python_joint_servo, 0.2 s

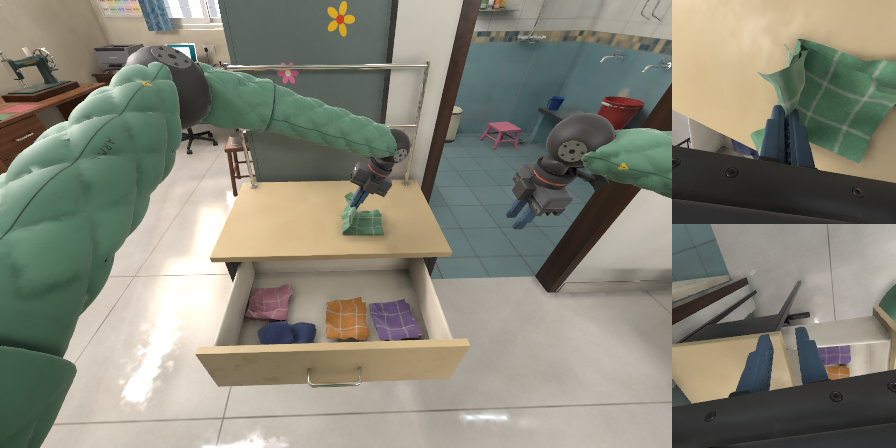R joints 95 77 -91 124 -96 84 -44, 644 -421 972, 20 1 -98, -98 -3 -20, 25. L joints 104 5 -119 80 99 -90 66, 832 -61 882, 2 44 -90, -4 -90 -44, 2. Torso joints 597. Base. Head 0 39. Camera 148 -6 1366, 77 0 -64, 0 -100 0
right.servo_j([1.658, 1.341, -1.588, 2.172, -1.669, 1.474, -0.764])
right.gripper.move(0.025)
left.servo_j([1.819, 0.096, -2.074, 1.388, 1.724, -1.575, 1.150])
left.gripper.move(0.002)
torso.move(0.597)
base.move(0.000, 0.000, 0.000)
head.move(0.002, 0.680)

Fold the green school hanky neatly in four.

right.servo_j([1.659, 1.341, -1.588, 2.172, -1.668, 1.475, -0.764])
left.servo_j([1.813, 0.038, -2.104, 1.346, 1.718, -1.624, 1.162])
left.gripper.move(0.000)
